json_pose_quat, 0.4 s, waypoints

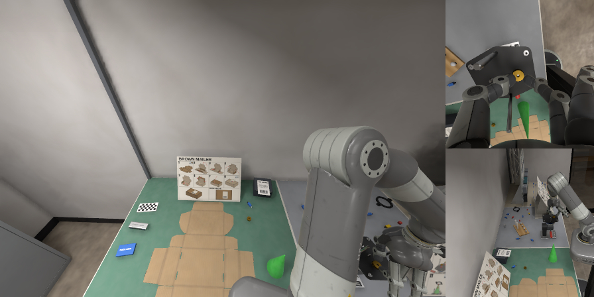R 343 -320 250, -7 -5 -100, -100 2 7, 14, tips 0 -20 176, 30 115 165, 0 17 178, -30 124 158. Base. Camera 21 181 903, 75 22 -62, 28 -96 0
{"arm": {"position": [0.343, -0.320, 0.250], "rotation": [0.042, 0.699, -0.714, -0.005], "gripper": 0.014, "thumb": [0.000, -0.020, 0.176], "index": [0.030, 0.115, 0.165], "middle": [0.000, 0.017, 0.178], "ring": [-0.030, 0.124, 0.158]}, "base": [0.000, 0.000, 0.000]}

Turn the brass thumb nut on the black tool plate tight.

{"arm": {"position": [0.346, -0.321, 0.250], "rotation": [0.014, 0.939, -0.338, -0.063], "gripper": 0.016, "index": [0.030, 0.121, 0.159], "middle": [0.000, 0.018, 0.178], "ring": [-0.030, 0.124, 0.157]}}
